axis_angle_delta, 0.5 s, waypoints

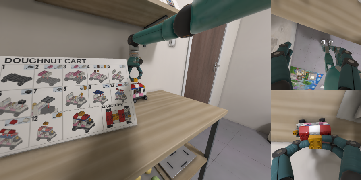R 592 -492 138, 0 -2 -100, 17 98 -2, 26, tips 0 -23 129, 12 20 130, -12 20 130. L 366 292 222, 1 1 -100, 0 -100 -1, 126, tips 0 75 145, 12 -74 147, -12 -74 147. Base. Head -46 15. Camera 170 -67 238, 67 -69 -27, -72 -70 0

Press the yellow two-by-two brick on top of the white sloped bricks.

right position: -0.2 -0.1 -0.9; rotation: 0.88 0.28 0.39 1.2; gripper: 1.1; thumb: 0.0 1.2 -0.5; index: 0.0 -1.0 -0.5; middle: 0.0 -1.0 -0.5
left position: 0.0 0.0 0.0
head: 0.1 0.0
